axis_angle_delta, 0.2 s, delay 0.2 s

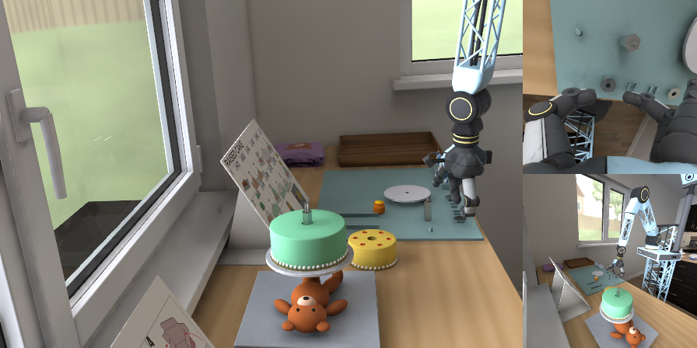R 508 63 829, 6 -9 -99, 48 -87 11, 41, tips 0 -34 158, 30 125 157, 0 31 160, -30 125 157. Camera 235 1447 1398, 51 -81 -31, -86 -51 -9

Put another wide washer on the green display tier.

position: 0.1 -0.1 -2.0; gripper: 4.1; thumb: 0.0 0.0 0.0; index: 0.0 0.0 0.0; middle: 0.0 0.0 0.0; ring: 0.0 0.0 0.0
